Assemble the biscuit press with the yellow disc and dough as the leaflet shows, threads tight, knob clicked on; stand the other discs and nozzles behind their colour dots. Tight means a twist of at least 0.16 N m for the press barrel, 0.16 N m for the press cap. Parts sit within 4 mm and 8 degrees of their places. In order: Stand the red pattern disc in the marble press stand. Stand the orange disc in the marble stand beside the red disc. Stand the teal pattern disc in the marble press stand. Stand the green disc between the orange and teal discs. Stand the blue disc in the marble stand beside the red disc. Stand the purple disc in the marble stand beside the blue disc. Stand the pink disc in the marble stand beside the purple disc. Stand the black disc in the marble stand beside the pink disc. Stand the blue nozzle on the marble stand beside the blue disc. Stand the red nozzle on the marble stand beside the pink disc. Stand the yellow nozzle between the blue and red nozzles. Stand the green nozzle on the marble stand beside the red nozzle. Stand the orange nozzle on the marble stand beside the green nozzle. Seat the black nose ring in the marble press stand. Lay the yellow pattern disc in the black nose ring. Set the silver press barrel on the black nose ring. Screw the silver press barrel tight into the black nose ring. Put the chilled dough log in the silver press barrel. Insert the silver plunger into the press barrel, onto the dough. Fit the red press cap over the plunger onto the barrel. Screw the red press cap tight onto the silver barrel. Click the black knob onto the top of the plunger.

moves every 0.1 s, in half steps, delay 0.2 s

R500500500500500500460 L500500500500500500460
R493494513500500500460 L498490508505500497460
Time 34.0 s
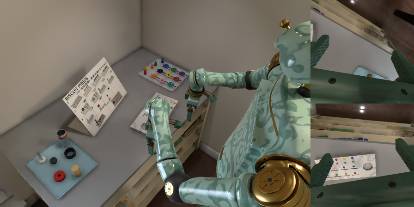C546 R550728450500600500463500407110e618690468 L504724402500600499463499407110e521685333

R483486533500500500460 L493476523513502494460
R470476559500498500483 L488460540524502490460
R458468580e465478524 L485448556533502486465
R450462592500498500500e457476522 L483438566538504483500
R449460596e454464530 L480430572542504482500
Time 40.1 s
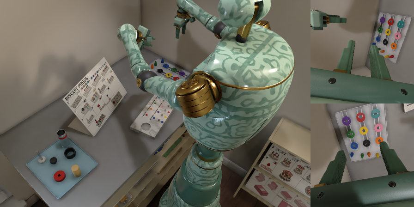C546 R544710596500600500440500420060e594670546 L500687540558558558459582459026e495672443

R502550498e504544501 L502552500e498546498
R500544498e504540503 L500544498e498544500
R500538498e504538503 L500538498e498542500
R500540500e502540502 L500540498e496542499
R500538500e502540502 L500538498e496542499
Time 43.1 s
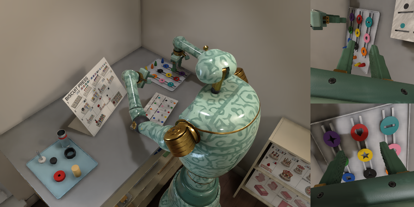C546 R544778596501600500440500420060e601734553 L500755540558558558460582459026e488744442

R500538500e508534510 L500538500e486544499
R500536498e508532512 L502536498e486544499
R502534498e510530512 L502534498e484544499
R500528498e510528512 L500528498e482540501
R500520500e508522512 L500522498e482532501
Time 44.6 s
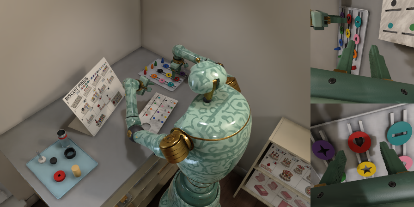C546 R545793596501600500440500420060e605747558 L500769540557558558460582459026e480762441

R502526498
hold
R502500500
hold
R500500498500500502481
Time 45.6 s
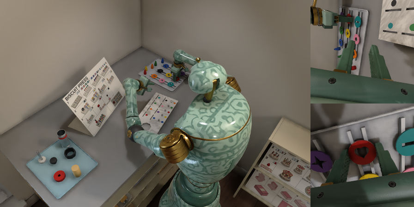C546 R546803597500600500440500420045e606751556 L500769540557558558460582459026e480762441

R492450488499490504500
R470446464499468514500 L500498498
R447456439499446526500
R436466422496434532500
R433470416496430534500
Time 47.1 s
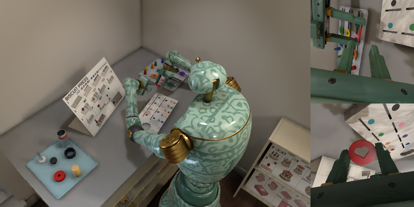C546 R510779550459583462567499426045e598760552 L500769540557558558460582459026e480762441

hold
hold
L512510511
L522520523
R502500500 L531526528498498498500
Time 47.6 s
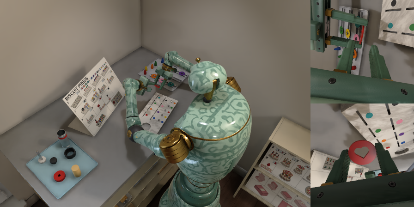C546 R509779548460582459571500430045e595761551 L500769540557558558460582459026e480762441

L533526531
L527524528
L522520523
L514512511500498500500
hold
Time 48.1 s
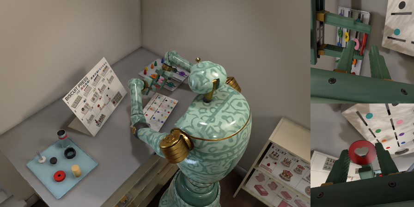C546 R509779548460582459571500429045e595761551 L508776548558558558461582458026e486762446

L500498498500500500500
hold
hold
hold
hold
hold
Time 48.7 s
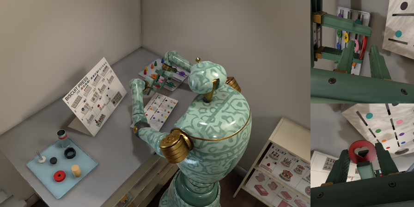C546 R509779548460582459571500429045e595761551 L509777549558558558461582458026e488762447

L502498500
hold
hold
hold
L500498498500500500474
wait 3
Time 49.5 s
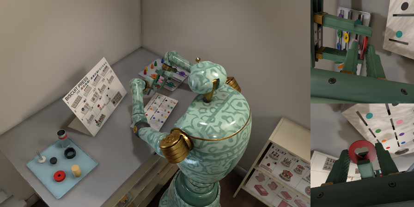C546 R509779549460582459571500429045e595761551 L509777549558558558461582457003e488762447

hold
hold
R500500498500500500515
hold
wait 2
R505490505 L490494488500502502500
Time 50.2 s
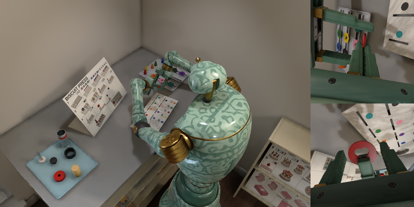C546 R509779548460582460571500429060e596761551 L509777549558558558461582458002e488762447

R511474514500502500500e505490507 L474482466499506506500
R512472535500514500500 L467482449497520518500
R506486562500532498500 L470502435496540534500
R496508585501548496500 L474520432493556546500
R488526595501558496500 L476528432492560549500
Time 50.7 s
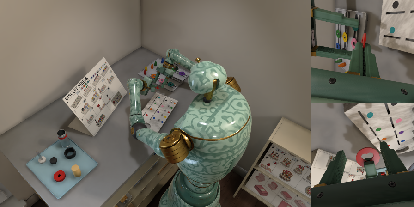C546 R511775552458582461568500427060e597759552 L505774543558561554454579460002e483761445

R483536599501562496500 L474528432490560551500
R481540596503564494500 L471528429490560551500
R483540597503564494500e478514490 L471526431492560551500
R483540599503566494500 L468526433492562551500
R484540593503562496500 L469524437491560549500
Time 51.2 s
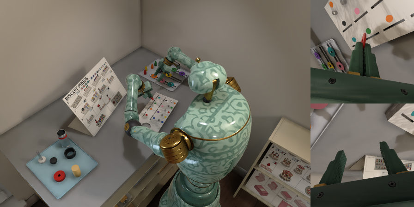C546 R508780574448584482530498405060e596760552 L499780527548584526416552486002e476754444

R487536587503558496500 L469522439491558549500e484494487
R492530574503550496500 L472520446494550544500
R494520554503538496500 L480514457494538533500
R496512532502524498500 L487508473494524521500
R497504514 L494502489496512509500
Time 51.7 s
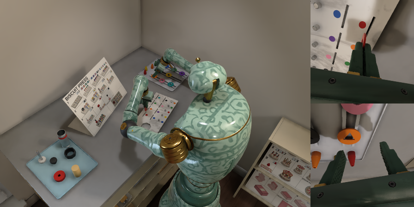C546 R504791600451586513472499404060e587760551 L490787510510600503408508537002e471752440

L498500498500504502500
hold
hold
hold
R500518500502500498500 L502510500
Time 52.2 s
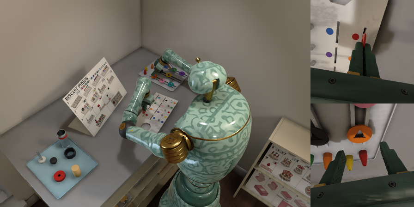C546 R503793604453586518463499407060e585759550 L488788506500600500412501547002e470752439

R498536502 L500520502500498502500
R496542499 L500522502
R498534500 L500516500
R500518498 L498508500502500500500
L498504500
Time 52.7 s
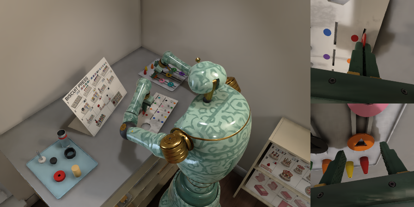C546 R503798604454587519463501407060e584761549 L488790507500600499412500547002e471754439

L502502498
R502500500 L505504497
L502512498
L500518498
L500514500e511514498
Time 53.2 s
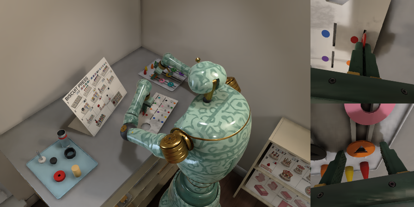C546 R502801604454587519463501407060e584762549 L488793507499600500411499547002e471755439

Le508510500
hold
hold
R500498500500500500481 L500500498500500500524
hold
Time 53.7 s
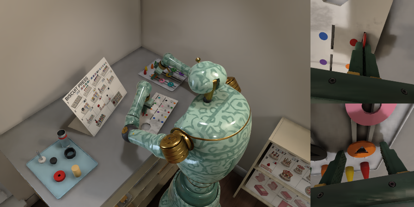C546 R503801604454587519463501407060e584762549 L488795507500600500412500547002e473758438

hold
hold
R500494498 L502494500
R500476490500496502500 L503470505501496496500
R500456478498488508500 L506446509502490490500
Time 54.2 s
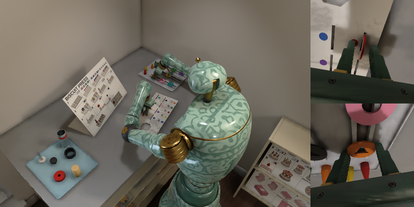C546 R503801605454587519463501407045e584762549 L488795507500600500412500547026e473758438

R503454452497472516500 L513444525503472476500
R505462423493456525500 L522456543506454460500
R506466407492446531500 L526466554508444451500e515502515
R504466403492442533500 L526468556508442449500e518512512
R507466402492442533500 L524470556508442451500
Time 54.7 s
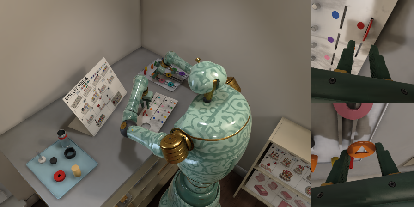C546 R503794597445583512476497403045e592764549 L490786511512599502406510534026e471751441

R509464400492442533500 L524468558510442449500
R512464398494442533500 L523466561510442449500
R512464398494442533500 L521466561510442449500
R513466403492442531500 L519468561509442451500
R513468411492446529500e490512488 L516470554509446453500
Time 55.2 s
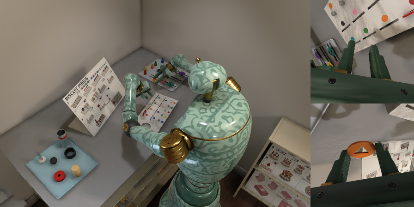C546 R505784569427562470532492406045e602769545 L497777527550582528419556483026e476754443

R510474429493458523500 L512474545507456463500
R508480449495470517500 L508480532505468473500
R505490473498484510500 L505488517503482484500
hold
R501498496500498500500 L500498500502498500500
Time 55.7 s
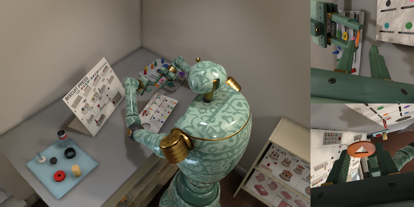C546 R508777549434543438568500427045e601772543 L500770540558559556457581460026e480761442

hold
hold
R500500500 L511510508
L523520519
L530524526
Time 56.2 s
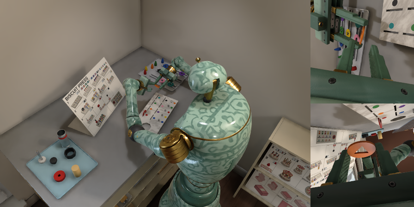C546 R508777548435543436570500429045e601772543 L501770541558557558460582459026e481762442

L529526528500502502500
L528522524
L523518519
L512510511
hold
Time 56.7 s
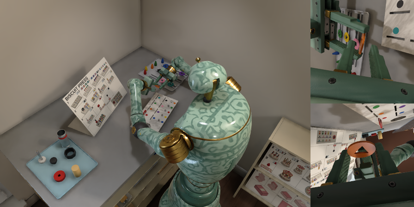C546 R508777548435543437570500429045e601772543 L506775547558558557459582459026e486762447

hold
hold
L500500500500500500474
hold
hold
hold
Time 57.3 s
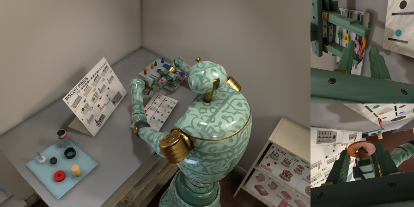C546 R508777548435543437570500429045e601772543 L509777549558558557459582459026e488762448

L500498498
hold
hold
R500500500500500500515
hold
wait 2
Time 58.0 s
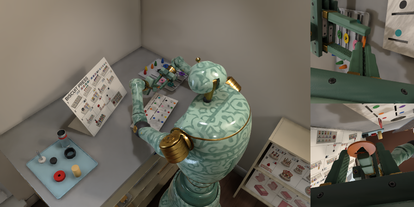C546 R508777548435543437570500429048e601772543 L509777549558558557459582459002e488761448

R511492508 L494492491500500502500
R528484524500502498500 L480480476499504504500
R537488540503512486500 L475482463499514514500
R538504548506528469500 L478498457497532528500
R533520549508538457500 L484514456495544538500
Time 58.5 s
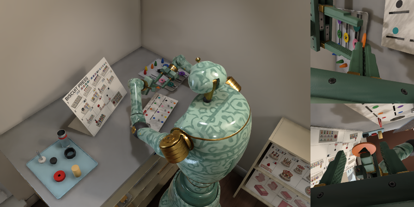C546 R512775552435544438569500428060e603771544 L506775546558559556456581460002e486762446

R532530547509542451500 L488522459492550543500
R528532544510544449500e525468519 L490524459491550545500
R529530542509544451500e515468519 L489524461494550544500
R529530542509544451500e506466522 L487524461494550544500
R530530543510544449500e496464522 L485522462492550543500
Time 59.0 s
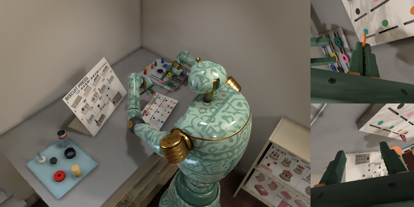C546 R520782564442573465535484408060e612762549 L502779535550581530419557482002e481754448

R533530541510546449500e484466521 L485522462491550545500
R533526539511544451500 L484522464494550544500
R534526537511542451500 L484520464494548542500e505500505
R532524537509542451500 L484518466492546539500
R529520530508536459500 L487516473493538535500
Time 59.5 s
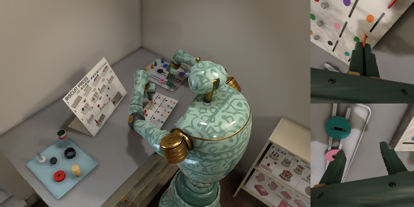C546 R528790575472596491489487401060e610754555 L498785525523597508405521522002e481749451

R522514523506528469500 L489510482497530528500
R514508513504518480500 L494504487497518516500
R506502503 L497502493
hold
hold
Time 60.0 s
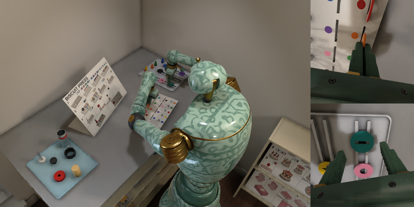C546 R534794582500600500462500408060e602749557 L495788520500600500412500547002e481750451

hold
hold
R503518496500490498500 L502508498
R505534495500482498500 L502518498
R503540496500486500500 L502520498500500502500
R502534500500494500500 L500514498
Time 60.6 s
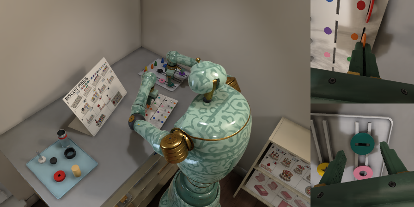C546 R534797581500600500466500406060e602749557 L495790520501600500411500546002e481750450

R500520498 L498508500
hold
R500500498 L502500498
L505502497
L502512498
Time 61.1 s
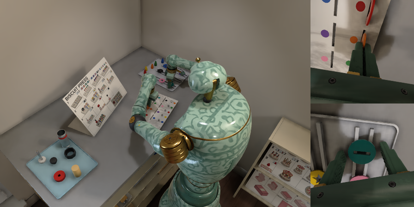C546 R534802581501600500470500404060e602753556 L495793520500600500411500546002e482752450

L500520500
L500514500
L500504500
hold
hold
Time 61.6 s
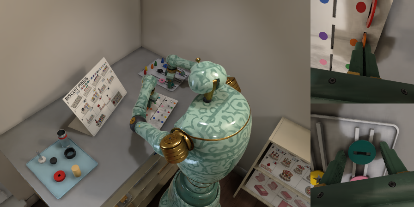C546 R535803581500600500470500404060e602753556 L495795520499600500411500546002e483753450

R500500500500500500481 L500500498500500500524
R500496500 L500494498
R498476498500498500500 L502468500501496496500
R495456493499494504500 L503444505502490490500
R482450478497480514500 L508444514505472474500
R467452461495462524495 L512458525506454460500
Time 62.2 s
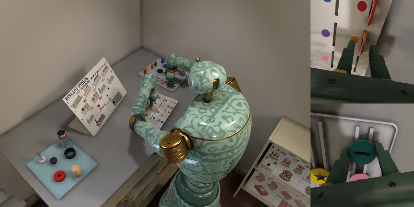C546 R534801581501600500471500404045e602752556 L495793520501600500411501545026e482752450

R455460449492450529500e505514493 L514466531508444451500e498504498
R452468444492446531500 L514470533508444451500
R453470440492444533500 L514470535508444449500
R455470440492446533500 L510470534509444451500
R453470440490446533500 L509468536509442451500
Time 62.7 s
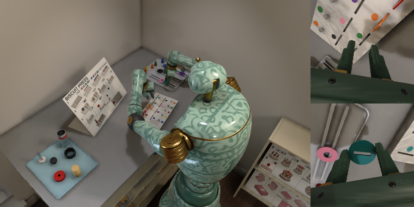C546 R524789569479597491511493401045e603753556 L498781527536592514407536504026e480749450

R455470440492446533500 L507468536509444451500
R456470441492448533500e474526485 L505466536508444451500
R464472446492452529500e470524486 L506468534507448452500
R471478458494462521500 L505474527507458463500
R481486472497476516500 L502482519507470475500
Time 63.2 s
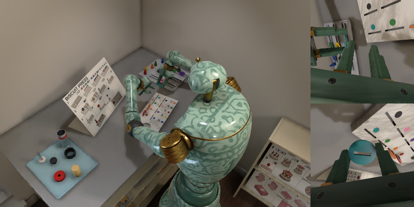C546 R512781554462587468558496419045e600758553 L500773537557568545440573467026e479757445

R489492484498486508500 L502488511505482487500
L502496502501494494500
R500498500500500500500
hold
hold
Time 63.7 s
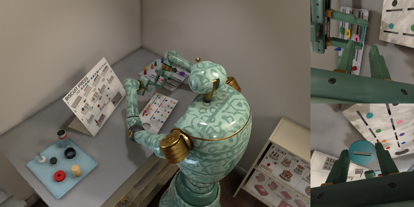C546 R509779548460582460571500430045e595761551 L501770541558557558460582459026e481763442

hold
hold
hold
L502500498
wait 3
L508508510
L518518522
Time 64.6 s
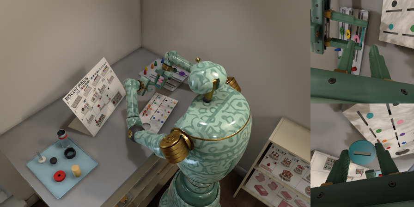C546 R509779549460582460571500429045e595761551 L501770541558557558460582460026e481763442

L527524530502500498500
L527524530502498498500
L524520525502498498500
L519516520
L510510510
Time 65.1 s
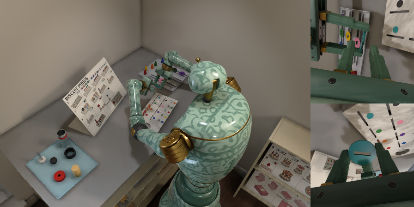C546 R509779549460582460571500429045e595761551 L505774545559556558460583460026e486763445

hold
hold
hold
hold
hold
L500498500
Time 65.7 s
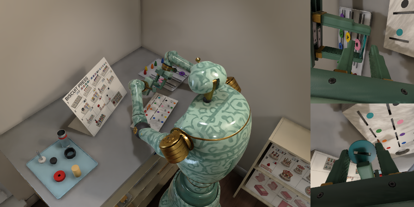C546 R509779549460582460571500429045e595761551 L508777549558555559461583461026e488763447

hold
L500498500
hold
hold
L500500500500500500474
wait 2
L500498498
hold
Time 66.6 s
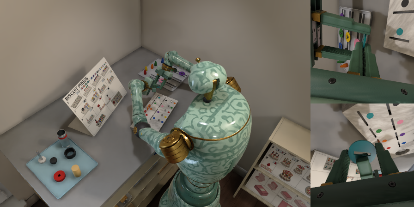C546 R509779549460582460571500429045e595761551 L508777549558556559461583461002e488763447

hold
R500500498500500500515
hold
hold
hold
R504494503 L498498498
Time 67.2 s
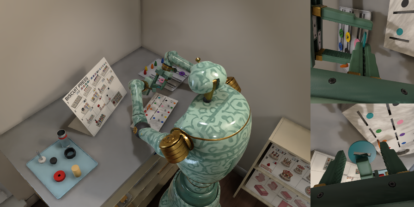C546 R509779549460582460571500429060e595761551 L508777549558556559461583461002e488763447

R515476515500504500500 L490490488500502500500
R528462536500512500500 L482482478503506505500
R536476564498538500500 L484486477506516520500
R540502589498564498500e562500498 L491502482510528534500
R542522600499578496500e563510490 L503516493512536543500
R543528602499582496500e559508489 L509522498514538545500
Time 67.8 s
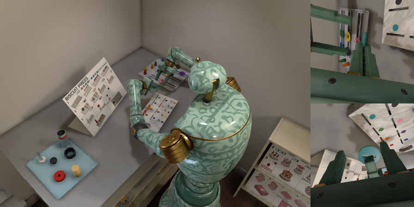C546 R514774556455582465561500421060e601757554 L505775546558558558454582465002e485762445

R543530602501582496500e551506489 L511522498516538546500
R544530600501582496500e541504490 L508522500516538546500
R546532601501582496500e530504492 L508524500515540548500
R549532603501584496500e518504493 L508524502515540548500
R550532599501584496500 L508522502514538545500
